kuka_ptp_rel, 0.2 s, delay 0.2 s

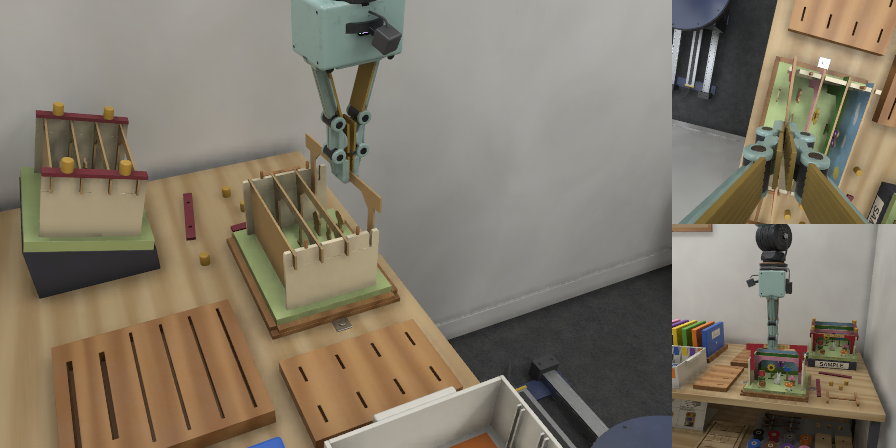R joints 36 42 113 0 25 48, 605 -415 190, 0 0 -100, 99 12 0, 2. Torso joints 237. Base. Camera 921 273 639, -32 -74 -59, -92 40 1

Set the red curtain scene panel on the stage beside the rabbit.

PTP_REL {A1 0.08, A2 0.77, A3 0.08, A4 0.28, A5 -0.83, A6 1.30}
GRIP(0.0)
